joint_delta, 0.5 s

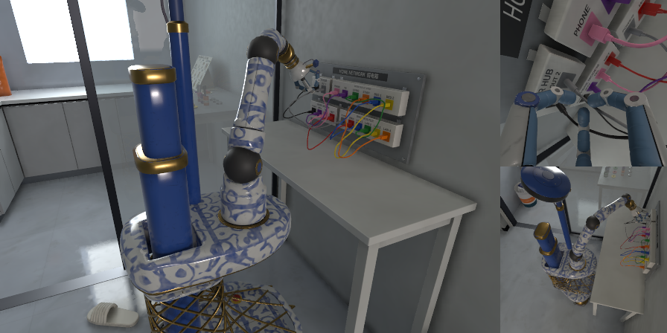R joints -41 23 14 72 -45 64 -114, 547 367 228, 69 -3 -72, -72 1 -69, 18, tips 0 -21 135, 13 8 132, -13 8 132. Torso joints 341. Base. Camera -254 -765 443, 37 84 -39, 91 -41 -1

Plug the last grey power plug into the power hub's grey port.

R454338526709500520608496t500505498i500500500m500500500 B500500500
